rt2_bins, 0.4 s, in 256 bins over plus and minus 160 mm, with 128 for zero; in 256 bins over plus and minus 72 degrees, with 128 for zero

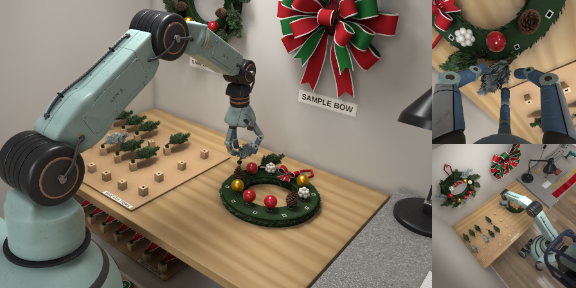R 637 -37 93, 5 -5 -100, -41 91 -7, 50, tips 0 -43 147, 23 15 144, -24 17 144. Base. Camera -393 -678 690, 73 52 -43, 59 -80 3

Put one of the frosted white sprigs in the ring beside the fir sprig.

0 121 126 124 128 128 128 192 128 128 128 128 128 128 128 128 128 128 128 128
